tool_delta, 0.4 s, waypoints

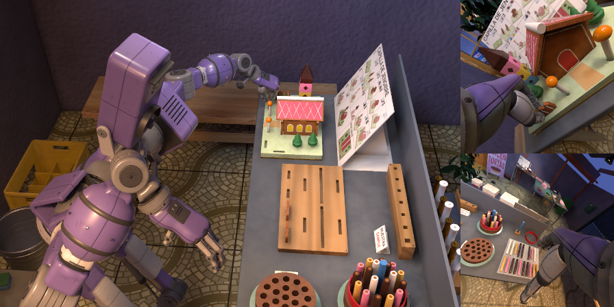R -102 887 710, 0 100 0, 92 0 -39, 96, tips 15 -12 123, 21 106 124, 4 106 125, -13 107 122. L 113 1316 1797, 6 97 25, -100 4 7, 2, tips 15 -33 124, 16 -56 126, 6 -44 64, -10 -43 55. Base. Camera 2171, -2 66 75, 100 3 0

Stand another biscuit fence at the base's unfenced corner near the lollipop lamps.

R500500500t500500500 L500500500500500500512t500506500i499488500m500502507r500501506 B500500500
